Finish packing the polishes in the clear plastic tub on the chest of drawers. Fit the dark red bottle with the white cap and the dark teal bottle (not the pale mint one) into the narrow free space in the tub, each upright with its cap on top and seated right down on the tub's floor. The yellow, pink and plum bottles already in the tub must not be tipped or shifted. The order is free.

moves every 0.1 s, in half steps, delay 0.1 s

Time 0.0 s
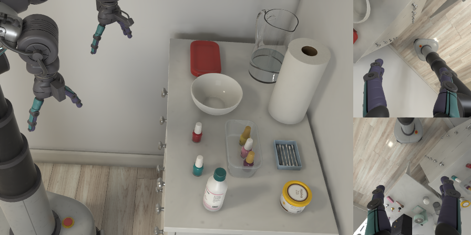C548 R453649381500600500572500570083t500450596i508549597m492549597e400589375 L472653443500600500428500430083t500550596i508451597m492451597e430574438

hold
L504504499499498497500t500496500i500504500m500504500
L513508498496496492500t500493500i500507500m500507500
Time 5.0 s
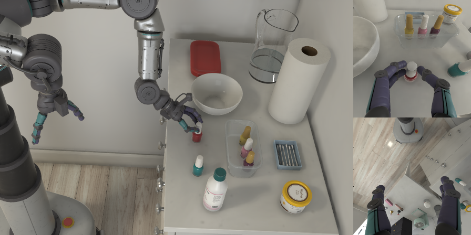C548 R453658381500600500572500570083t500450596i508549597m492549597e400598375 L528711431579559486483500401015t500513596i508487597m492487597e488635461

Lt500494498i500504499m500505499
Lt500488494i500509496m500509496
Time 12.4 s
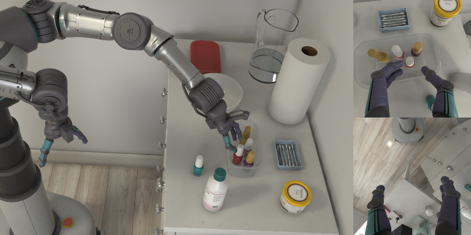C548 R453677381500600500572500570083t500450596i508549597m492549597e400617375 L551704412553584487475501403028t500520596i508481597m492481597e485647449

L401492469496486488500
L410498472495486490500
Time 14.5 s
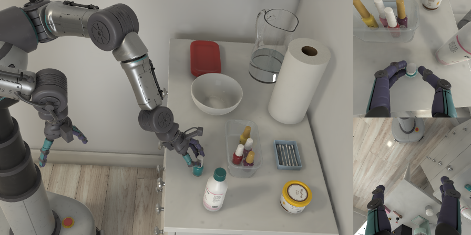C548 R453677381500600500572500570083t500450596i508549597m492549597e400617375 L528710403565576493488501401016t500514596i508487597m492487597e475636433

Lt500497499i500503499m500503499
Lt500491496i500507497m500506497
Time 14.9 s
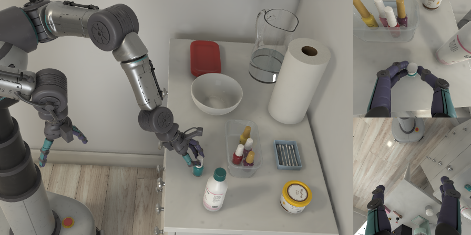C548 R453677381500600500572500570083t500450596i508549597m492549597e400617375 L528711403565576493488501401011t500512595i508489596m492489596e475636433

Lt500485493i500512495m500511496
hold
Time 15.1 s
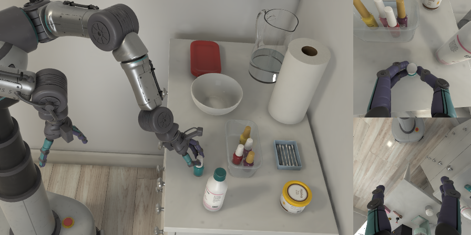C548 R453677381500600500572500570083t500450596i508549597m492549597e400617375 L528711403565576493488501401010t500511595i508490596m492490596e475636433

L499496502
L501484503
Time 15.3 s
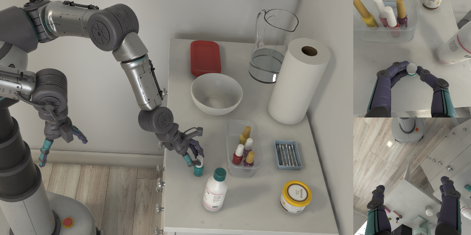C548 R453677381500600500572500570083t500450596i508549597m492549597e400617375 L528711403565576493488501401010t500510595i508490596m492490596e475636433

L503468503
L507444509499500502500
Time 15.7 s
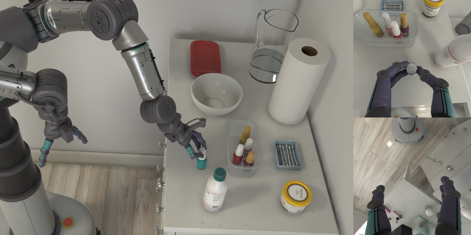C548 R453677381500600500572500570083t500450596i508549597m492549597e400617375 L529704404564576493488501401010t500510595i508490596m492490596e475631436

L544438550501500504500
L557464561502500505500
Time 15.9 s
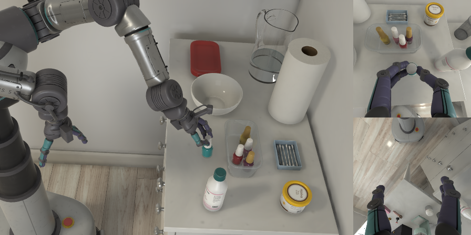C548 R453677381500600500572500570083t500450596i508549597m492549597e400617375 L533694409563577493488501401010t500510595i508490596m492490596e475627441

L562486565502500505500
L552496557503500503500
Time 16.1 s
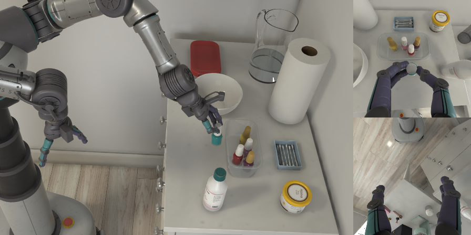C548 R453677381500600500572500570083t500450596i508549597m492549597e400617375 L539691415561579494488501401010t500510595i508490596m492490596e478627449

L538500543
L525500526502500501500
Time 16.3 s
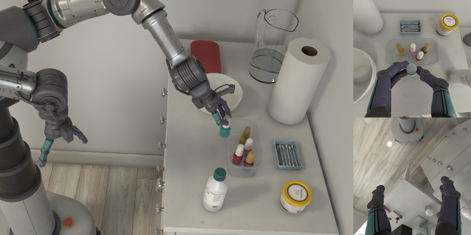C548 R453677381500600500572500570083t500450596i508549597m492549597e400617375 L544691421560580495489502401010t500510595i508490596m492490596e481629454

L514500515
hold
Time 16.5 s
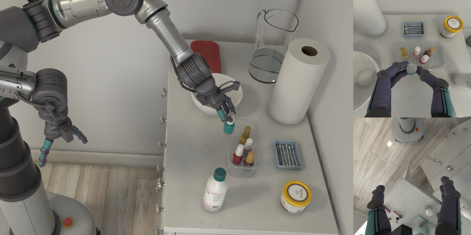C548 R453677381500600500572500570083t500450596i508549597m492549597e400617375 L546691423560580495488502401010t500510595i508490596m492490596e482631456

L501498503
hold
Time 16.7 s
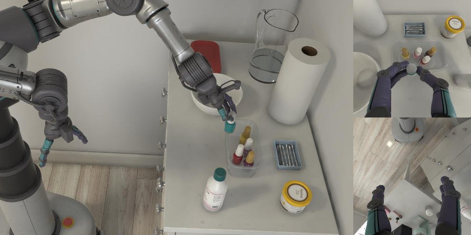C548 R453677381500600500572500570083t500450596i508549597m492549597e400617375 L547691424560580495488503401010t500510595i508490596m492490596e482632457

hold
hold
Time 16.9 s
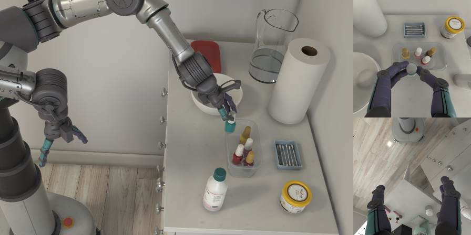C548 R453677381500600500572500570083t500450596i508549597m492549597e400617375 L547691424560580495489503401010t500510595i508490596m492490596e482632457

hold
hold
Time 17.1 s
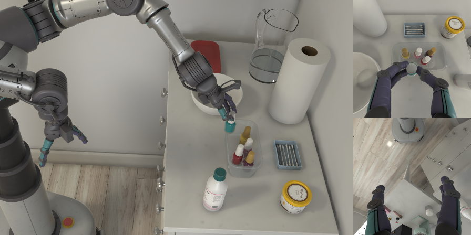C548 R453677381500600500572500570083t500450596i508549597m492549597e400617375 L547691424560580495489503401010t500510595i508490596m492490596e482632457

L514500496499500502500
L527506495499500504500
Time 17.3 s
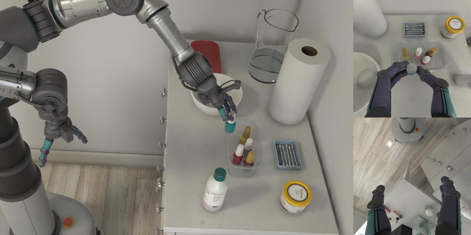C548 R453677381500600500572500570083t500450596i508549597m492549597e400617375 L547691424560580495488503401010t500510595i508490596m492490596e482632457

L533526497498500506500
L531544496498500506500
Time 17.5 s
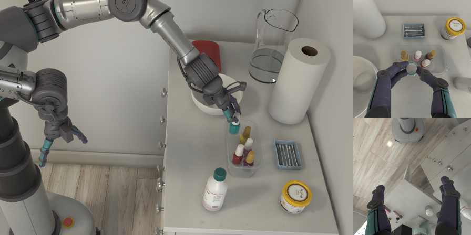C548 R453677381500600500572500570083t500450596i508549597m492549597e400617375 L550692423559581495488502401010t500510595i508490596m492490596e483635456

L518556498
L504560499
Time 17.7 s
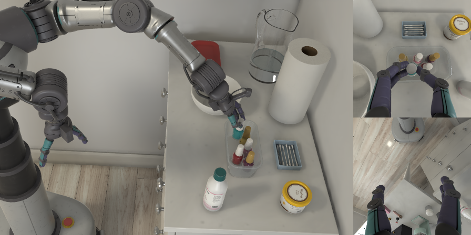C548 R453677381500600500572500570083t500450596i508549597m492549597e400617375 L554698423557582494489501401010t500510595i508490596m492490596e485642454

L500550500
L500536500t500490496i500509497m500509497
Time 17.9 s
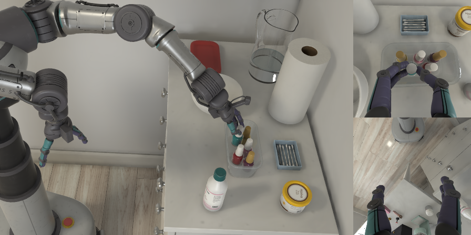C548 R453677381500600500572500570083t500450596i508549597m492549597e400617375 L554705423557582494489501401010t500510595i508490596m492490596e486646453

L498524499t500497499i500503499m500503499
L498516499t500501500i500499500m500499500
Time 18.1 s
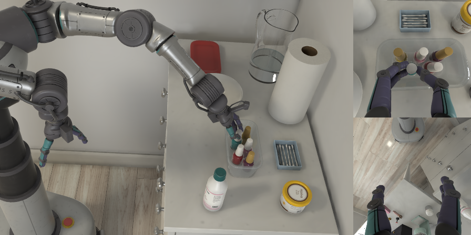C548 R453677381500600500572500570083t500450596i508549597m492549597e400617375 L554708423557582494488501401010t500511595i508489596m492490596e486649452

L500510500
L500502500i500499500m500499500
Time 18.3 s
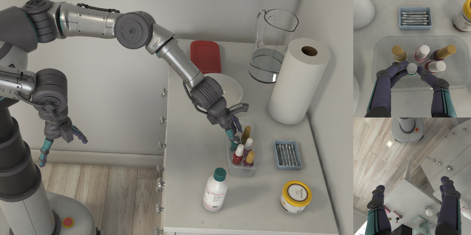C548 R453677381500600500572500570083t500450596i508549597m492549597e400617375 L554710423557582494489501401013t500512595i508488597m492489596e486650451

Lt500500499i500499500m500499500
Lt500503500i500497500m500497500
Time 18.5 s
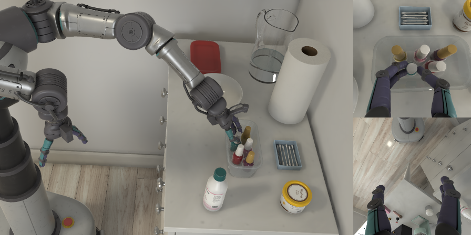C548 R453677381500600500572500570083t500450596i508549597m492549597e400617375 L554710423557582494488501401013t500512595i508488597m492488596e486651451

Lt500506500i500495500m500494500
Lt500506501i500495500
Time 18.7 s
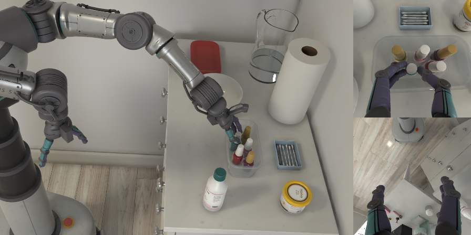C548 R453677381500600500572500570083t500450596i508549597m492549597e400617375 L554710423557582494488501401016t500514595i508486597m492487596e486651451

hold
hold
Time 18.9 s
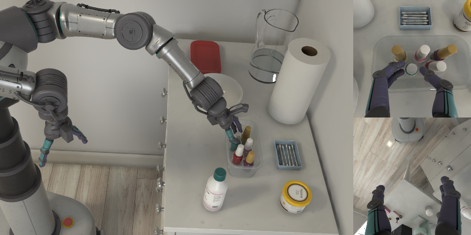C548 R453677381500600500572500570083t500450596i508549597m492549597e400617375 L554710423557582494488501401024t500518596i508483597m492483596e486651451

hold
hold
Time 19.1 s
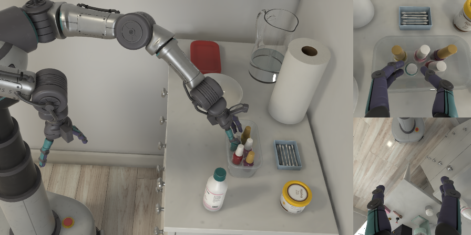C548 R453677381500600500572500570083t500450596i508549597m492549597e400617375 L554710423557582494488501401026t500519596i508482597m492482596e486651451

hold
L498498499
L496486501
L490470503t500502500i500498500m500498500
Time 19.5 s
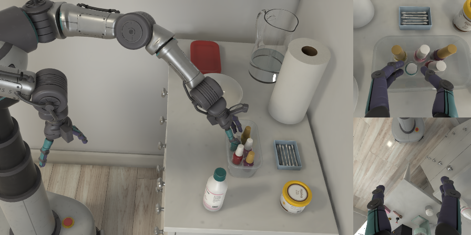C548 R453677381500600500572500570083t500450596i508549597m492549597e400617375 L554710423557582494489501401026t500519596i508482597m492482596e486650451

L477452505t500506500i500494500m500494500
L462436506i500494500e483420517
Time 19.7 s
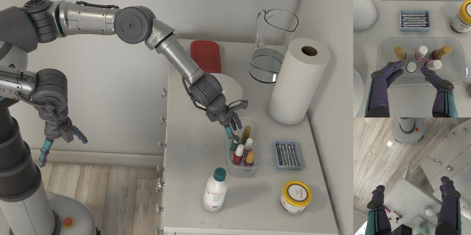C548 R453677381500600500572500570083t500450596i508549597m492549597e400617375 L553707423557582494488501401026t500519596i508482597m492482596e486647452

L446430508e473410522
L437432509e467414527
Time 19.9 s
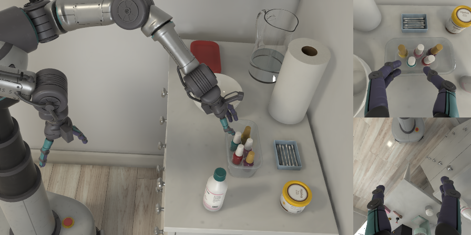C548 R453677381500600500572500570083t500450596i508549597m492549597e400617375 L548698424557582494488501401035t500524596i508477597m492477596e485639454

L444444508
L456458505
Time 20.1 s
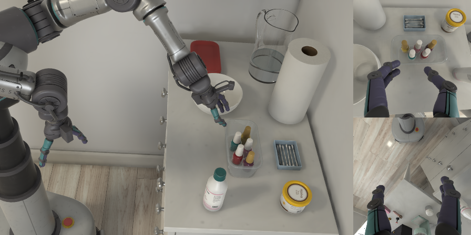C548 R453677381500600500572500570083t500450596i508549597m492549597e400617375 L541691425557582494488501401037t500525596i508476597m492476596e481629457

L471474503
L482484502
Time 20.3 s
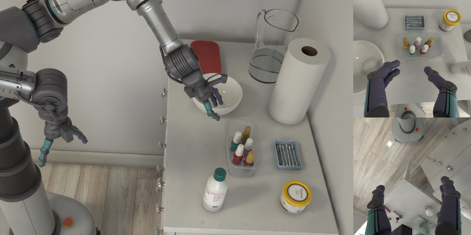C548 R453677381500600500572500570083t500450596i508549597m492549597e400617375 L537687425557582494488501401037t500525596i508476597m492476596e478624459

hold
hold
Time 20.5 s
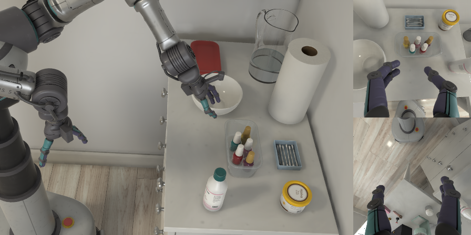C548 R453677381500600500572500570083t500450596i508549597m492549597e400617375 L536686425557582494489501401037t500525596i508476597m492476596e477622460

hold
hold
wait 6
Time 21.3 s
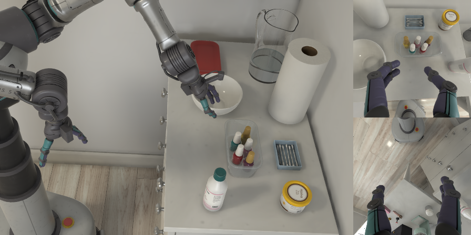C548 R453677381500600500572500570083t500450596i508549597m492549597e400617375 L536686425557582494488501401037t500525596i508476597m492476596e477622460

hold
hold
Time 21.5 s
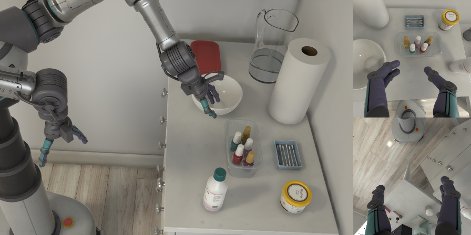C548 R453677381500600500572500570083t500450596i508549597m492549597e400617375 L536686425557582494488501401037t500525596i508476597m492476596e477622460

hold
hold
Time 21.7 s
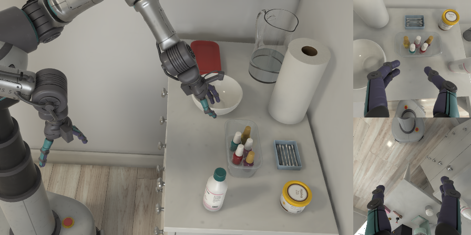C548 R453677381500600500572500570083t500450596i508549597m492549597e400617375 L536686425557582494488501401037t500525596i508476597m492476596e477622460

hold
hold
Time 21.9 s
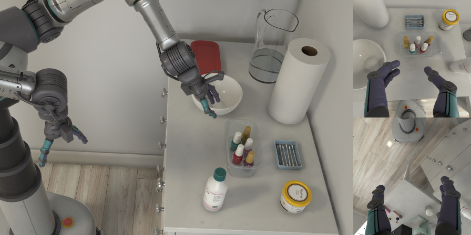C548 R453677381500600500572500570083t500450596i508549597m492549597e400617375 L536686425557582494488501401037t500525596i508476597m492476596e477622460

hold
hold
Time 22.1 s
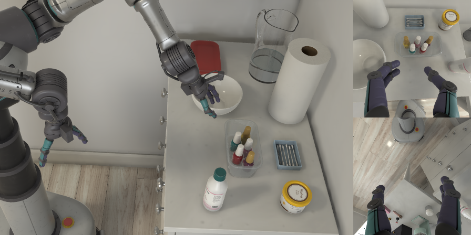C548 R453677381500600500572500570083t500450596i508549597m492549597e400617375 L536686425557582494488501401037t500525596i508476597m492476596e477622460

hold
hold
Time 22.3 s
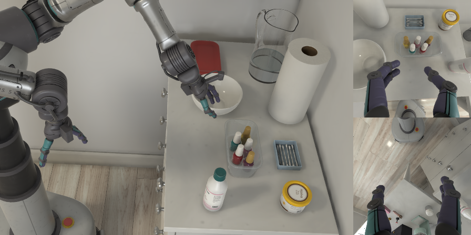C548 R453677381500600500572500570083t500450596i508549597m492549597e400617375 L536686425557582494488501401037t500525596i508476597m492476596e477622460

done
